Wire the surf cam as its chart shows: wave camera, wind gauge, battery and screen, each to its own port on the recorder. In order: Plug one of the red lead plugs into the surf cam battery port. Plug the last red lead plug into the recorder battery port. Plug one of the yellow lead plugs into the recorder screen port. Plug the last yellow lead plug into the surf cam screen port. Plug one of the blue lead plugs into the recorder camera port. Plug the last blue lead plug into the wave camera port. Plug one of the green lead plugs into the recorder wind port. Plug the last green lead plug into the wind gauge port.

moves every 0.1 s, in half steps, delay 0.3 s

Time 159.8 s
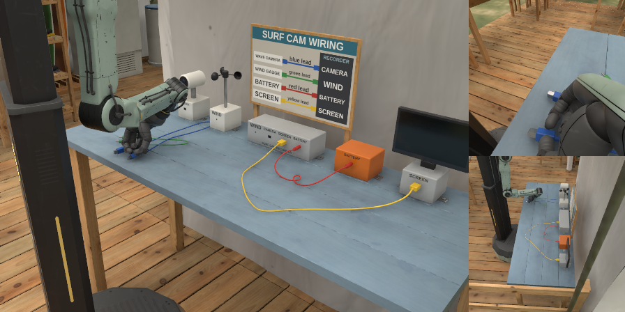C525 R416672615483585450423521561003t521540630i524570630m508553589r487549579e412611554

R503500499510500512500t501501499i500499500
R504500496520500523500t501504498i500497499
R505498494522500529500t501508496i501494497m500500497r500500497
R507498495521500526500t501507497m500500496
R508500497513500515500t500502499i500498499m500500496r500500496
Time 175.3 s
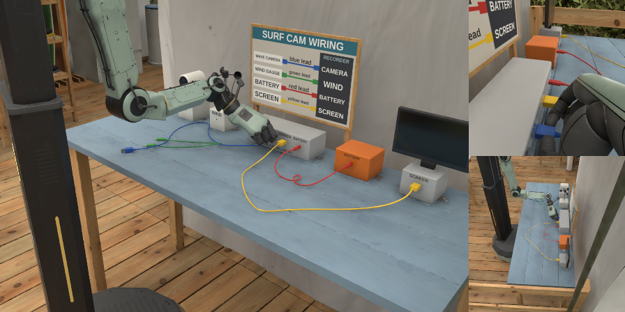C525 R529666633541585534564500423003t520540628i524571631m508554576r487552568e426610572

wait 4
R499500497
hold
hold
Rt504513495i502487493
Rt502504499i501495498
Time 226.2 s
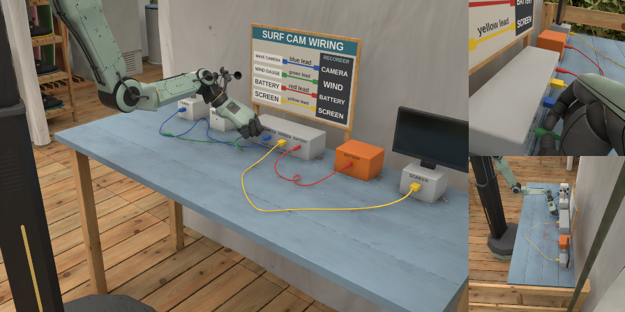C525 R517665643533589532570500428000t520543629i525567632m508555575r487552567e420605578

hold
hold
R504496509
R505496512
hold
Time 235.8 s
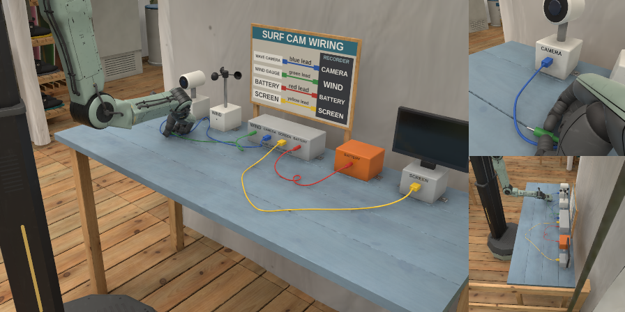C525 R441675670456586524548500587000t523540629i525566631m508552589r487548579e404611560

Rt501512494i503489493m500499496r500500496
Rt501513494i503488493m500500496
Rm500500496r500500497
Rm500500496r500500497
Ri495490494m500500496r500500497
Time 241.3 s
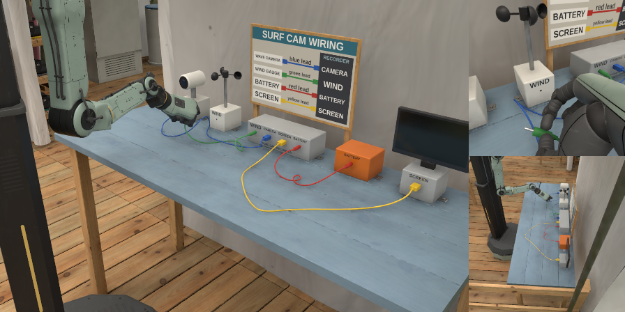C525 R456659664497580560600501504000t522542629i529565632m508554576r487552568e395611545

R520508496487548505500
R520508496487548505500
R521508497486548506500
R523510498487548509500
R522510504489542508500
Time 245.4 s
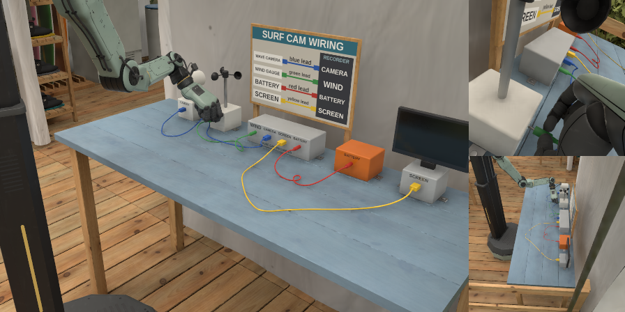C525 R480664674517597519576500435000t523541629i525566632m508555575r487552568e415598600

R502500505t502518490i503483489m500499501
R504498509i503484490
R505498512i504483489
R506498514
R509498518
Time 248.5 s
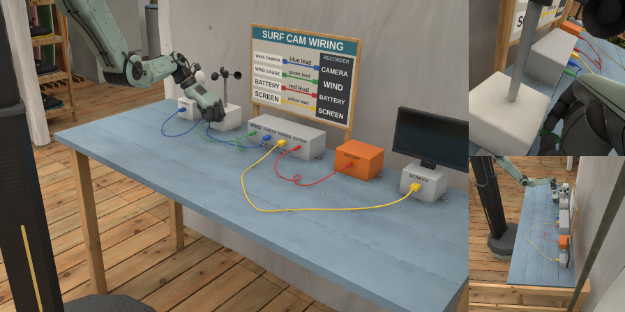C525 R482665676517597518575500434000t520543629i524567632m508554576r487552568e417595604

R497500501t503511495i503487493
R498500499t501504499i501496498m500499500
Rt499500500i499500500m500499501
Rt499499500i499501500
Rt499499500i499501500
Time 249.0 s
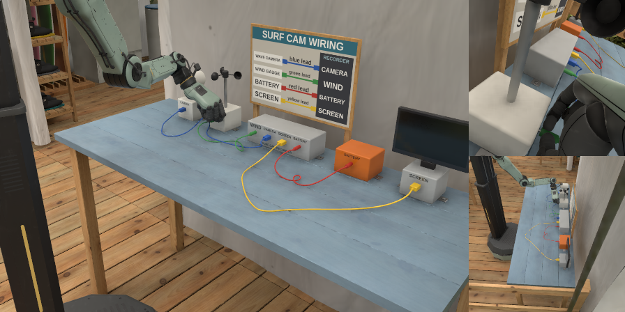C525 R482665676517597519576500434000t521543629i526567633m508554575r487552568e417596603

Rt500498499i500501499
Rt500497499i499503499
Rt501494500i499508499m500499504r500499503
Rt501493501i499509499m500500507r500497507
Rt501496500i499505499m500500507r500497508
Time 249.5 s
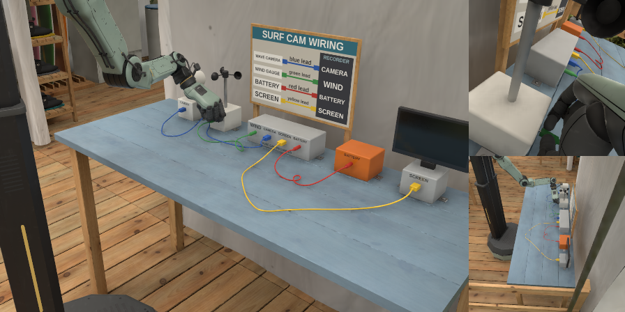C525 R482665676517597519576500435001t520541629i524569632m508553576r487552568e417596603

Rt501499500i500501499m500500507r500499507
Rt501501500m500499506r500500505
R498500499501500498500
R496502496512502490500
R493504492521504481500m499501501r500500501
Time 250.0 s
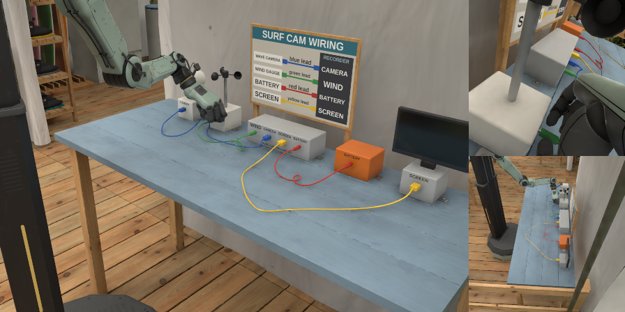C525 R482665676517597519576500435011t522535629i523577631m508553586r487548577e417596603

R490506488525504477500
R489506490526504479500
R492504494515502487500
hold
R501500503
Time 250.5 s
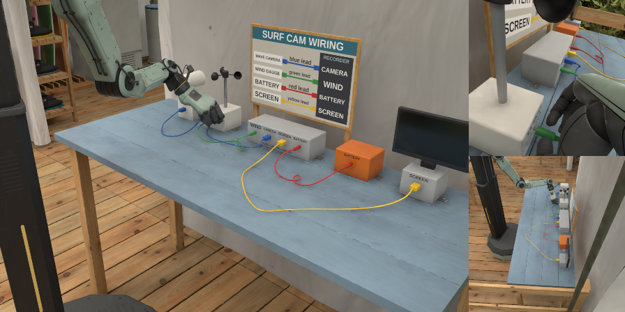C525 R481665675530590533574500433010t522536629i523577631m508553589r487548580e412601595

hold
hold
hold
Rt500503500i500496500
Rt500504500i500495500
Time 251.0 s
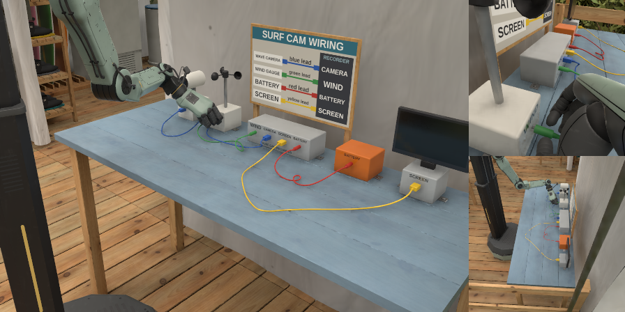C525 R480666675533587536574500432010t522536629i523577631m507553589r487549580e411602592

Rt500504500i501495500
Ri501495500
Ri501495500
Rt500502500i500495500
Rt500503500i500499500
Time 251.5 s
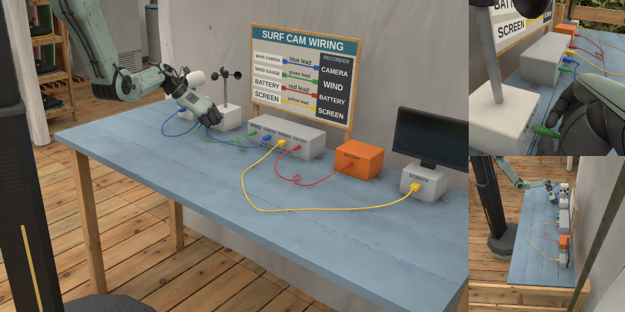C525 R480666675533587536574500432004t522540629i524572631m507553589r487549580e411602592

Rt500504500
Rt500502498i500496498
Rt501507495i502489494m501500497r500500497
Rt502513492i503484491m501500496r500500496
Rt502515492i503484490m500500496
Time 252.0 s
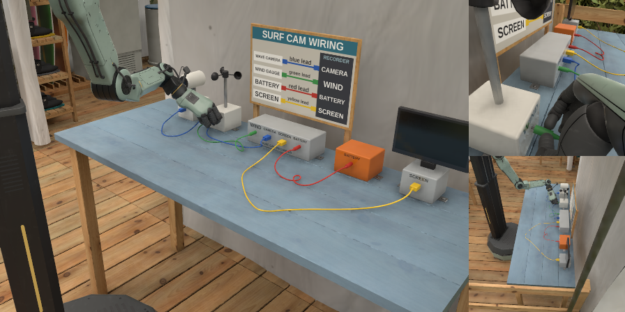C525 R480665675533587536574500432000t522543629i524569631m507553589r487549580e411602592

R501498503i502483490m500500496r500500497
R503498508m500500496r500500497
R504498511t502515492m500500496r500500497
R504498511m500500496r500501497
R505498513m500500496r500501497
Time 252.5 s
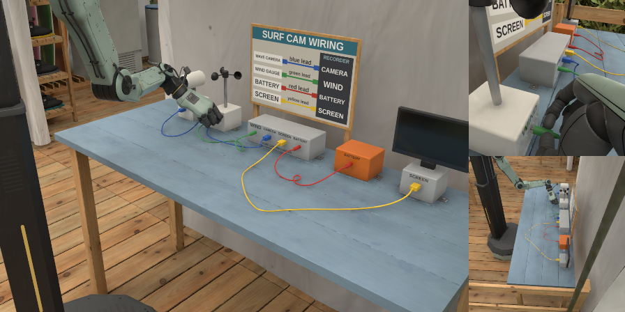C525 R481666675533587536573500432000t522543628i526568631m508553583r487549575e411603592

R505496516
R505496516m500501497r500501497
R508496515
R508496515
R507496517r500501499
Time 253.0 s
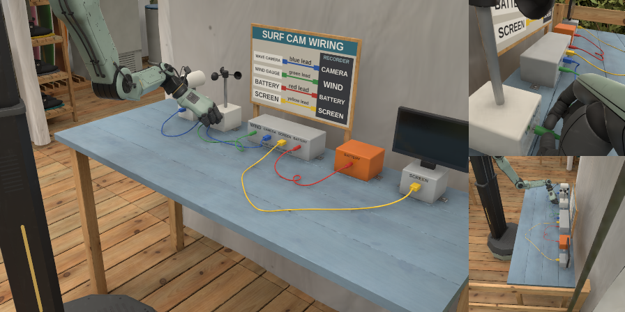C525 R481665675533587536573500432000t521544628i525568631m508553578r487550570e411602593

hold
R506498514
hold
hold
R502500505
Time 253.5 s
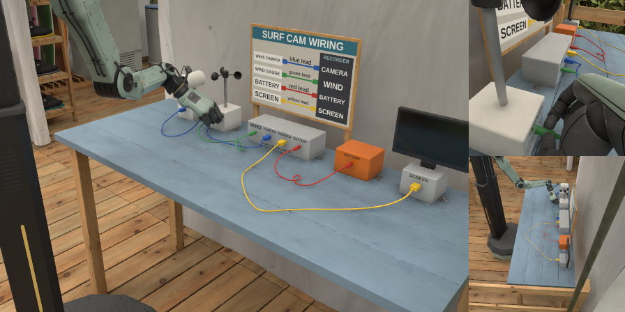C525 R482666676533587536573500432000t521544628i525568631m508554576r487551568e412601594

R500502500
R498502499
R496502498t504514493i503483489
hold
hold
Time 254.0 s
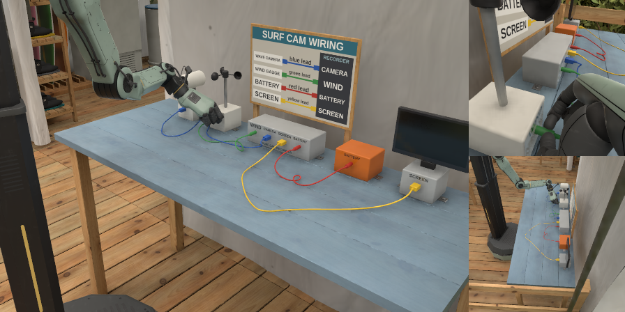C525 R482666676534587536574500432000t521544628i525568631m508554576r487551568e411602593

R498500499
hold
Rt503511495i502487492
Rt501504499i501495498
Rt500499500i500501500
hold
Rt500499500i500501500
Rt500499500i500501500
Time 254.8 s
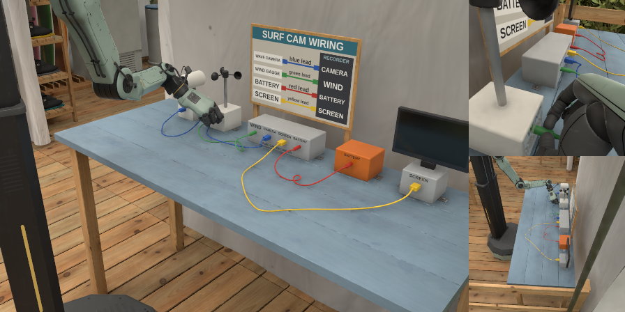C525 R481665676533587536574500432000t522543628i525568632m508554576r487551568e411602593

Rt500496500i500503500
Rt500492501i499507499m500499504r500499503
Rt500495500i498507499m500499507r500498507
Rt500499500i498503499m500500507r500497508
Ri499500500m500500507r500499507
Rm500500506r500500505
Ri500499500m500499505r500500503
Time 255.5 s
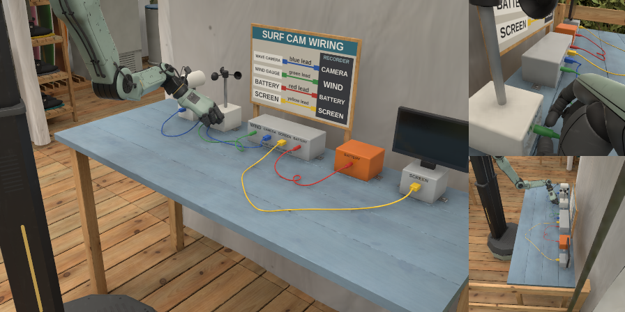C525 R481666676533587536574500433009t522536629i524576631m508553580r487550571e411602593

Rm500500502
Rm500500501
Rt501498500i500502500
R496498496t500494501i499506500m500500501
R488492488t500491502i499509500
R478486476501500498500t500492500i499508500
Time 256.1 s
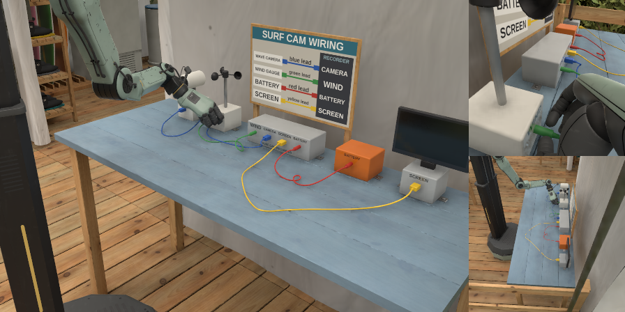C525 R481666676533587536574500432008t522537628i524576631m508552589r487548579e411602593

R468478466
R453470459507496495500
R443464458512494490500
R436458463519490485500
R433452469523488480500
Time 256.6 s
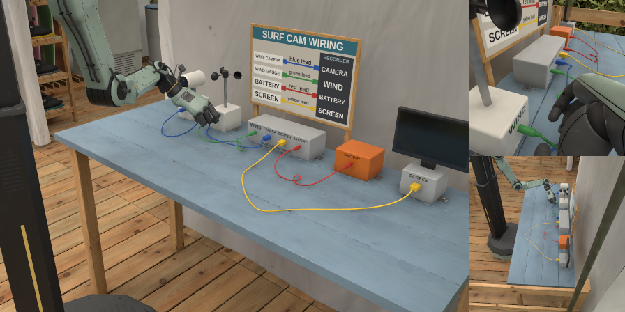C525 R475662670534586537574500433023t522527629i522586631m508552590r487548579e408605586

R430450470522486482500
R431448472519486485500
R432446475511486492500
R434446476502484501500
R437448478496486504500
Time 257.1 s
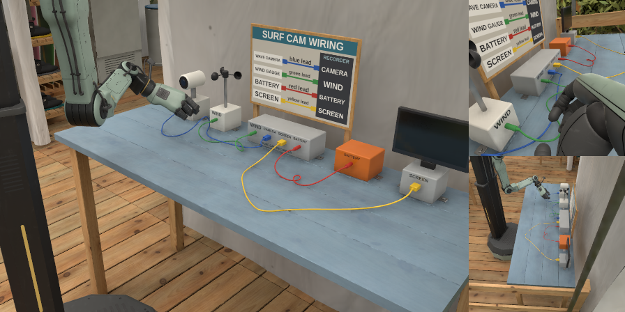C525 R457648661541572556581500441023t522527629i522586631m508552590r487548579e399611562

R443452480493486505500
R455464487493490505500
R470476492495494502500
R487488496497496501500
hold
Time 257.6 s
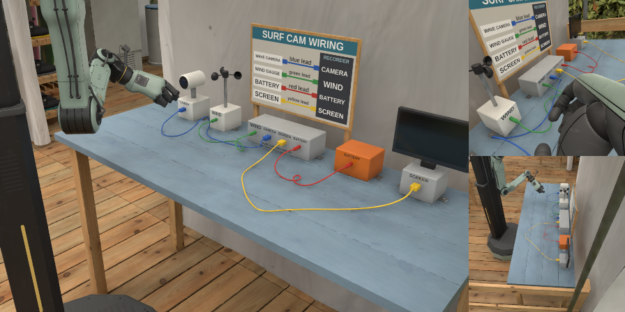C525 R440634655533573560588500452023t522527629i522586631m508552590r487548579e398611549

R500500500
hold
hold
hold
hold
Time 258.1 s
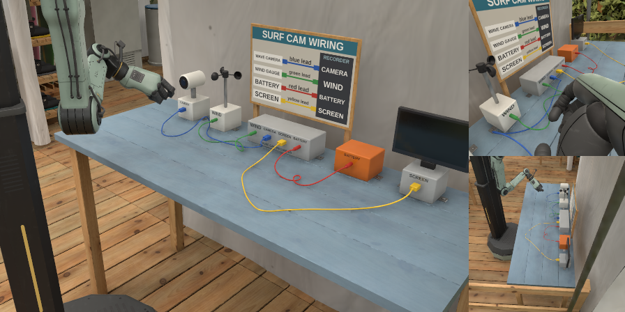C525 R437632654531574559589500454023t522527629i522586631m508552590r487548579e398611548

hold
hold
hold
hold
hold
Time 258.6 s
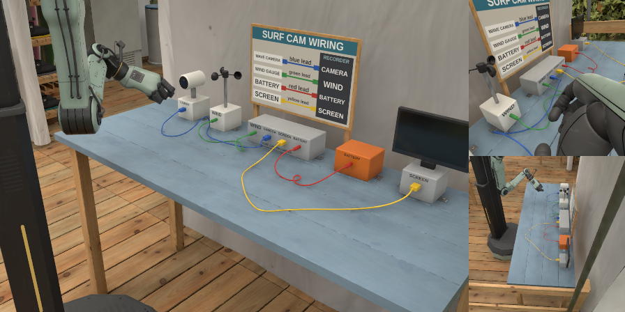C525 R437632654531574559589500454023t522527629i522586631m508552590r487548579e398611548

done
